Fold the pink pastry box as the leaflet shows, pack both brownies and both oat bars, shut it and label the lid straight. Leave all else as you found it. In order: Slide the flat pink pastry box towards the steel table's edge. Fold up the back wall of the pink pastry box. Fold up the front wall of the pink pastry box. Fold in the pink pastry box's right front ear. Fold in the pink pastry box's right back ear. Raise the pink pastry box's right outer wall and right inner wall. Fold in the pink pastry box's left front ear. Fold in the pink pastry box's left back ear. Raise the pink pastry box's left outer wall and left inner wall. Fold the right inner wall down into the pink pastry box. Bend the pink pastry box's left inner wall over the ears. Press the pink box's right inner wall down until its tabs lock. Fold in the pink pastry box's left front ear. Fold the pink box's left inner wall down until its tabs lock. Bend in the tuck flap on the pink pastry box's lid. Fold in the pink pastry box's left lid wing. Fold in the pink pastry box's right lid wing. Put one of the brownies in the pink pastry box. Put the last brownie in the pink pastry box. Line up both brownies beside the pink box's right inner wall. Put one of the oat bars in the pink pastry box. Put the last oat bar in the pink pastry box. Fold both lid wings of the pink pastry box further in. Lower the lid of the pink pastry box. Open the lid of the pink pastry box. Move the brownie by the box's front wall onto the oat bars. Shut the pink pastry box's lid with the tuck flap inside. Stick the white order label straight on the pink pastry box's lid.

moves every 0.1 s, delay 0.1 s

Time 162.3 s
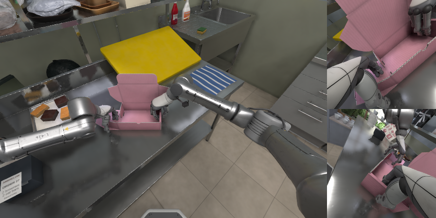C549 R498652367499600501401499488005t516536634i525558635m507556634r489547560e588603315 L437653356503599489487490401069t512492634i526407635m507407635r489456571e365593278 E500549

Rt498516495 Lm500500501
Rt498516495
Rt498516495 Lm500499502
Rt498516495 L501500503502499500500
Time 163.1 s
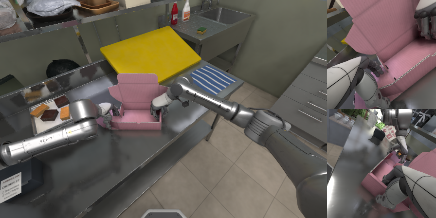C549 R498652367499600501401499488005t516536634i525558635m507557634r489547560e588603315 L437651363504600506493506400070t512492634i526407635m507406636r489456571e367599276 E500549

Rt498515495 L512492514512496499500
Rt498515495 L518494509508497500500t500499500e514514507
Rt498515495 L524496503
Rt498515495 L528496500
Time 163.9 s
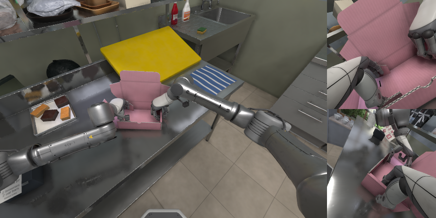C549 R498652367498600500401498489005t516536634i525558635m507557634r489547560e588603314 L454648368504598518498518402068t512491634i526407635m506408635r489456571e378609281 E500549

Rt498516495 L513498499m501498500
Rt498515495 L503492499500501500500
Rt497515495 L498479499500502500500m501497500e492486508
Rt497515495 L494468498500505500500m501497500
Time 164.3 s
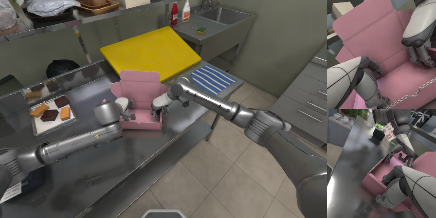C549 R498652367498600500401498489005t516536634i525558635m507557634r489547560e588603314 L458644368504598518497518402068t512491634i526406635m507407635r489456571e381609285 E500549

Rt497516495 L491465496500508500500t500501500
Rt497516495 L486468493501510500500m500499500
Rt497516495 L483471490502513499500m499500500
Rt497516495 L479476489502516499500m499501500
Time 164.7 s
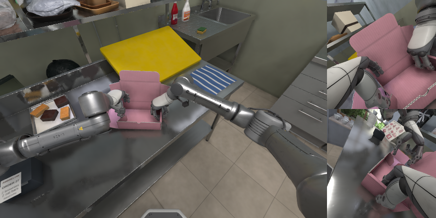C549 R498652367499600500401499489005t516536634i525558635m507557634r489547560e588603314 L454632366506598519486520403069t512491634i526406635m507405635r489456571e374601285 E500549

Rt497516495 L477481489502517499500
Rt497516495 L476486491503518499500
Rt497516495 L475489493504519498500
Rt497516495 L474492495503520498500
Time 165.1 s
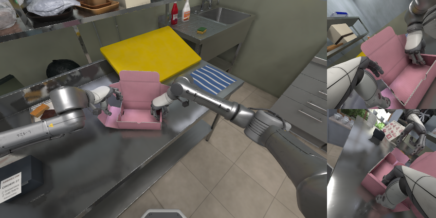C549 R498652367499600500401499489005t516536634i525558635m507557634r489547560e588603315 L445624362512597521463524410069t512492634i526406635m507406635r489456571e361586275 E500549

Rt497516495i499495498 L474495497503519497500
Rt497516495 L475496498503518497500
Rt497516495 L476497497503518498500
Rt497516495 L480496498503514498500e495452500
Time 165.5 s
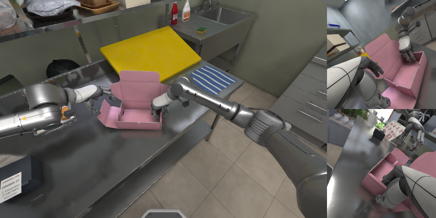C549 R498652367499600500401499489005t516536634i525558635m507557634r489547560e589603315 L434623361521596520441529425069t512492634i526406635m507406635r489456571e353568267 E500549

Rt497516495 L489497499e499472503
Rt497516495 Le500490502
Rt497516495 L501500499
Rt497516495
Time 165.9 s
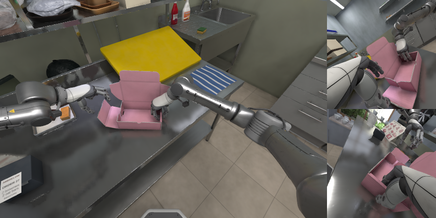C549 R498652367499600500401499488005t516536634i525559635m507557634r489547560e588603315 L430622361524595520435532431069t512492634i526406635m507406635r489456571e351555267 E500549

Rt497516495
Rt497516495 Le501505502
Rt497516495 Le500513498
Rt497516495 Le500519496
Rt497516495 Le500523494
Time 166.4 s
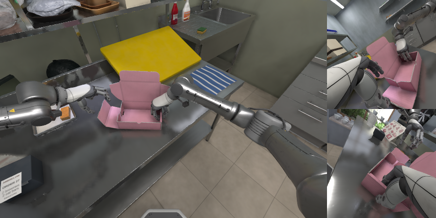C549 R498652367499600500401499489005t516536634i525559635m507557634r489547560e588603315 L430622361524595520435531431069t512492634i526406635m507406635r489456571e351559265 E500549

Rt497516495 Le501526494
Rt497516495 Le502531493
Rt497516495 Le504533494
Rt497516495
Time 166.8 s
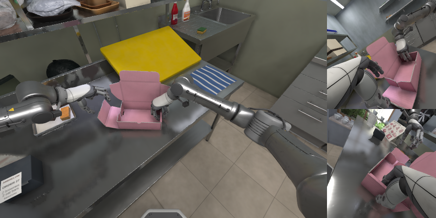C549 R498652367499600500401499488005t516536634i525559635m507557634r489547560e588603315 L430622361525595520435531431069t512492634i526406635m507406635r489456571e351567263 E500549

Rt497516495
Rt497516495
Rt497516495
Rt496516495i499495499
Rt496516495 L499500500500502500500t500498500i500502500m500502500
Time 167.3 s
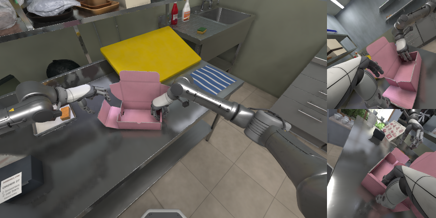C549 R498652367499600500401499488005t516536634i525559635m507557634r489547560e588603315 L430622361524595520435531431069t512492634i526406635m507406635r489456571e352572262 E500549

R501504498499500499500t496516495 L492503500500508500500t501495500i500506500m500506500
Rt496516495 L484506502500513500500t501492500i500509500m500509500
R500505498499500498500t496516495 L480506503501516500500t502490500i500510500m500510500
Rt496516495 L481506502501517499500t502489500i500510500m500510500
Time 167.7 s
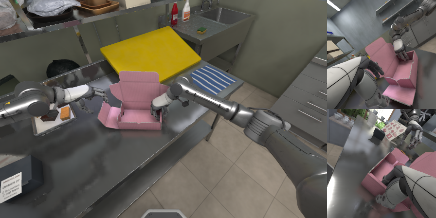C549 R498652367500600500401500488005t516536634i525558636m507557634r489547560e588603315 L427624361526595518428531438058t512487634i526412635m507412635r489456571e351566264 E500549

R501505498499500498500t496516495 L482505502500518499500t502490500i500510500m500510500
R501506498t497516495 L482506502500518499500t501492500i500505500m500505500
R501506499499500498500t496516495 L482507503500519499500t500498500i500504500m500504500
R501506498t497516495 L483509503500519498500t500501500i500501500m500501500
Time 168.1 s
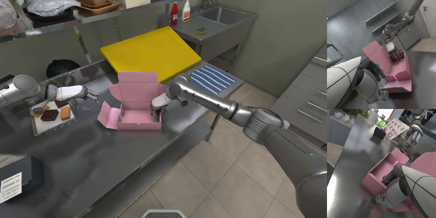C549 R498652367502600500401502488005t516536634i525558635m507556634r489547560e587602316 L419626362531594512416533457034t514474634i526424636m507424635r489456571e353571267 E500549

Rt496516495 L484512504500518497500t500497499i499503499m500503499
Rt497516495 L486516503501516496500t500499500i500501500m500501500
Rt497516495 L490518503501513494500t500499500i500501500m500501500
Rt497516495 L495521503501511492500t500494499i500503499m500503499r500500499
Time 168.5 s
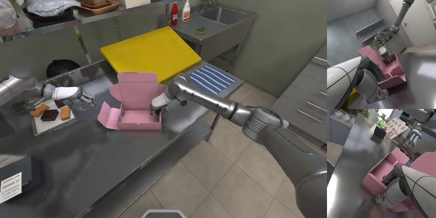C549 R498652367503600500401503488005t516536634i525558635m507556634r489547560e587602316 L412631364538592505410538480030t515473634i526427635m507426635r489456571e358581275 E500549

Rt496516495 L499525503501510489500t500499500i499500500m501500500r500500501
Rt497516495m499499500 L501529503501509488500i500499500m500499500
Rt496516495 L502532503501508487500i500498501
Rt496516495 L503530503501507487500
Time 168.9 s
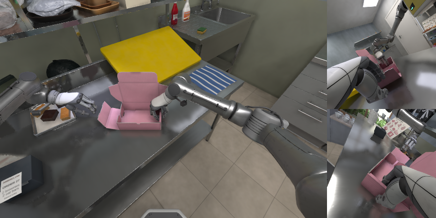C549 R498652367503600500401503488005t516536634i525558635m507557634r489547560e587602316 L411643365554584500416554495028t515471634i525427635m507427635r489457572e371594286 E500549

Rt496516495 L503519502501505492500
Rt496516495 L502506500500502498500
Rt501515495i499493497m500496497
Rt501515495
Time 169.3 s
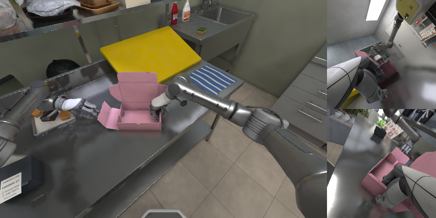C549 R498652366503600500401503488005t516536634i525558635m506557634r489547560e587602315 L412649365563578497422563500029t515472634i525426636m507426635r489456572e377598291 E500549

Rt502519494i498492497m500494497 L503499499
Rt503528489i497488495m499491496 L511495497500499500500e495499495
Rt503529489 L520491495
Rt503529488r500500501 L523485494500499500500
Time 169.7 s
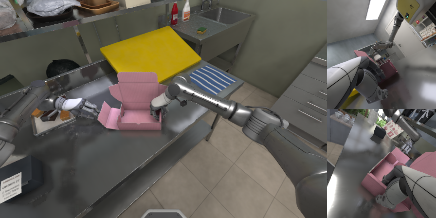C549 R498652366503600500401503488004t516536634i526558635m506556634r489547560e587602316 L415648365562578497422562499029t515472634i525426636m507426635r489456572e374597288 E500549

Rt503529488m500491495 L524482496500499500500
Rt503529488i497487494 L524479498
Rt503528488 L525479500
Rt503529488 L527481500500501500500
